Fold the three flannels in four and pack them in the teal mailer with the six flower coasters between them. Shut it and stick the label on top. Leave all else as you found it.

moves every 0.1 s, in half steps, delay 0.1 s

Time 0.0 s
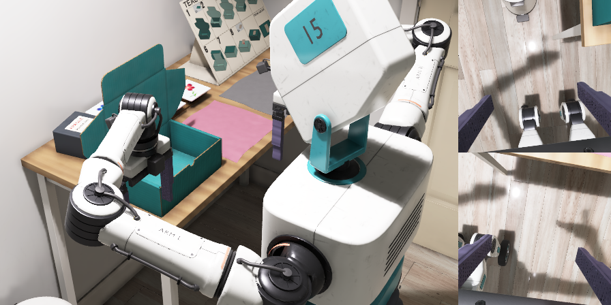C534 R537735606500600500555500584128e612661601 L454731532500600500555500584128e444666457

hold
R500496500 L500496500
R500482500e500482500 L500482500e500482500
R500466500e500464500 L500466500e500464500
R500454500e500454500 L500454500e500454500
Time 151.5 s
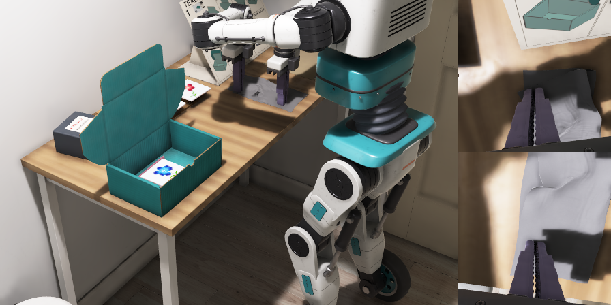C534 R541771719501600500555500584004e590691775 L506771741500600500555500584004e485687671

L491506510
R500504500 L491506510
L491504510
L490504510
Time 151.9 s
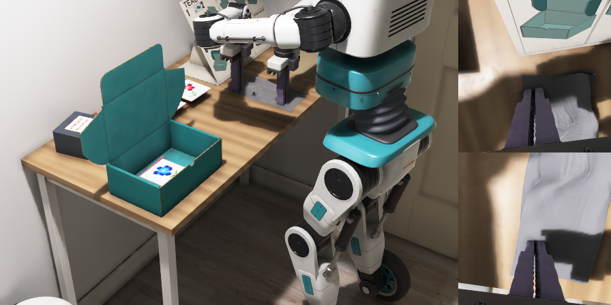C534 R541771719501600500555500584004e590691775 L505771743500600500555500584004e486687672

L490504510
R502502500 L490504510
L491504510
L490504510
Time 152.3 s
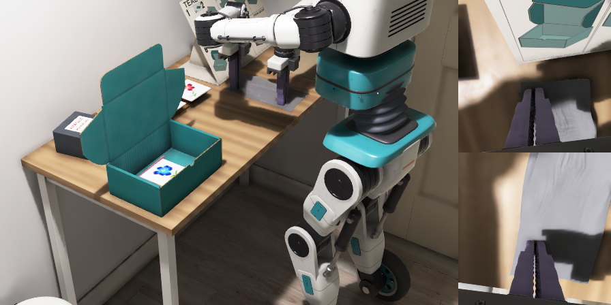C534 R541771719501600500555500584004e590691775 L504771745500600500555500584004e486687674

R500504500 L490504510
L489504512
L491504510
hold
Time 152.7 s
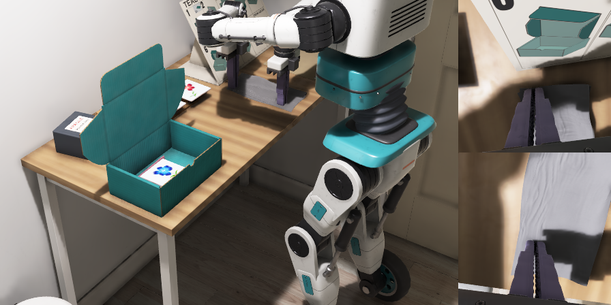C534 R541771719500600500555500583004e590691775 L502771747500600500555500584004e488687675

hold
hold
R502482500500500500510 L498484500500500502510
R503462503500498500524 L499464498500500502524
R500444508500496500500 L499446496502496500500
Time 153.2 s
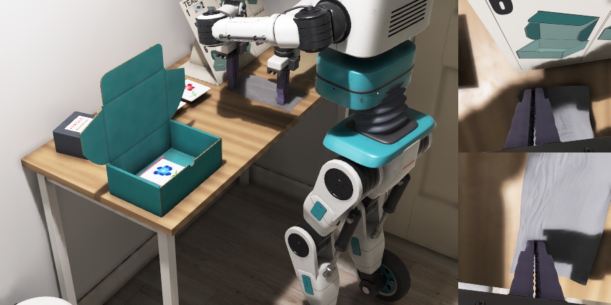C534 R542770719501600500555500584004e590691775 L502770747500600499555500584004e488686676

R499440514500490500535 L498438491502492500525
R493442529500480500500 L498440483500482500500
R490448545500470500517 L494448474498470500511
R488450553500466500500 L492450472500464500500
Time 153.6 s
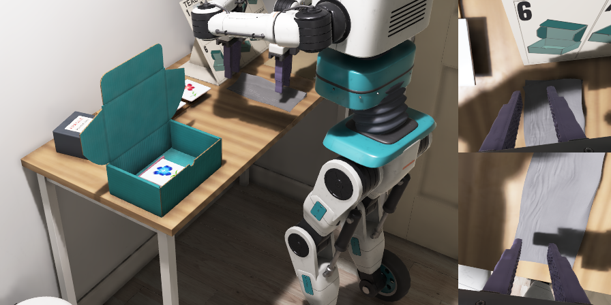C534 R541757723500600500548500588039e591683779 L501758745499600500549500587039e484680673

R488450553500464500511 L492450472500464500511
R488450553500464500500 L492450472500466500500
R488452551500466500508 L492452472500466500509
R491456547500468498500 L492456473498468500500
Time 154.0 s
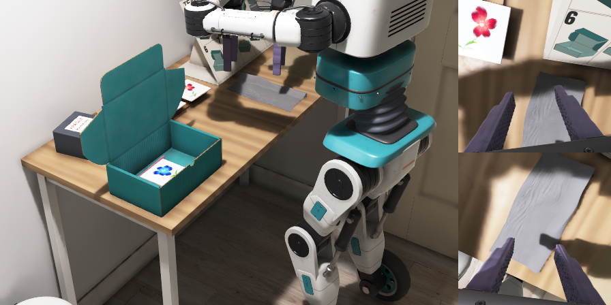C534 R538745736500600499520501598069e597674784 L499745738499600501520499598069e479674665

R492460543500472498506 L493460476498472500505
R491466537502476500500 L494466480500476500500
R494474527502482500500 L495474485500482500500
R497486514500490500500 L498486491498490500500
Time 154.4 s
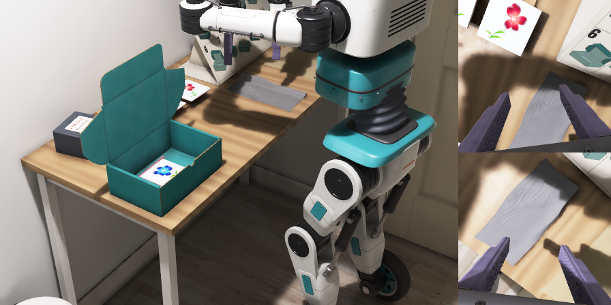C534 R536737744500600500501500600075e599670785 L498737734499600501502499600075e477671661

R499496506
hold
hold
hold
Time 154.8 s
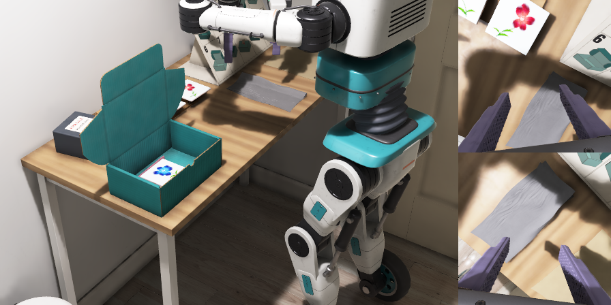C534 R536735746500600500497500600075e599669786 L498736733499600500497500600075e477670661

B500500496
B500500491
B500500491
hold
B500500499
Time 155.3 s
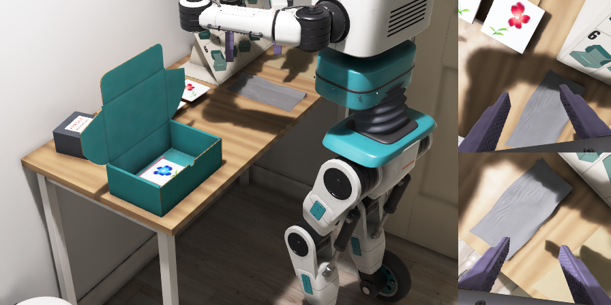C534 R538735747500600500499500600075e602669786 L499736735499600500499500600075e477670663

B500500498
B500500495
B500500494
B500500493
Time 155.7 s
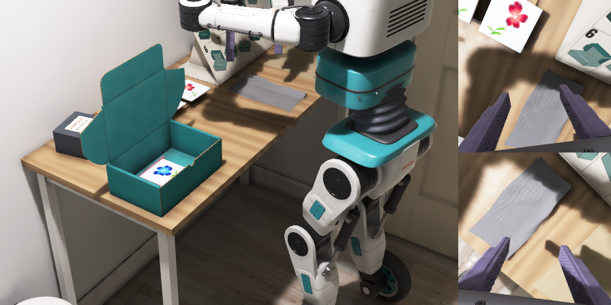C534 R538735747500600500500500600075e603669786 L500736735499600500500500600075e477670664

B500500491
B500500489
B500500488
B500500488
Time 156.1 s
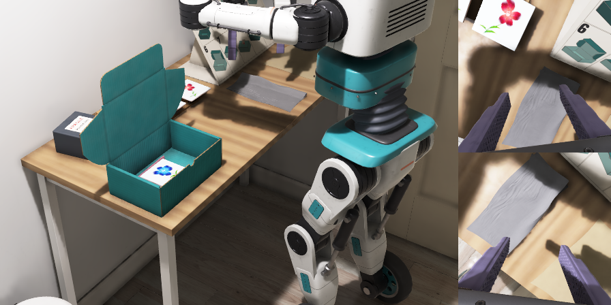C534 R540735749500600500502500600075e606669785 L502736738499600500503500600075e477670668

B500500487
B500500486
B500500484
B500500484
